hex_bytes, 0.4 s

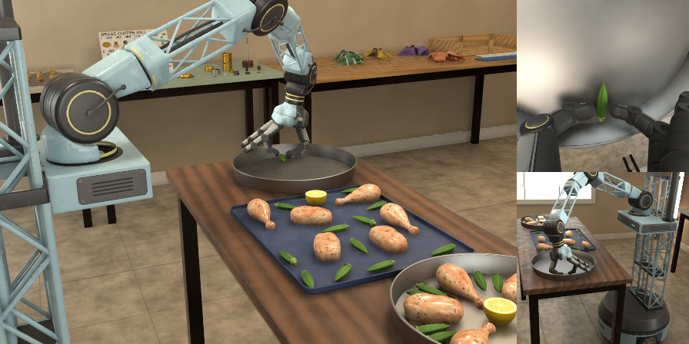R 58 586 1941, -23 97 -4, -96 -23 -17, 21, tips 0 -23 158, 30 124 158, 0 21 161, -30 124 158. Base. Camera 604, -1 31 95, 100 3 0

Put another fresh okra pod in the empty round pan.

9CF8B15998307E9884D668007E47FF8008117FC8008187F48008117FC800800800
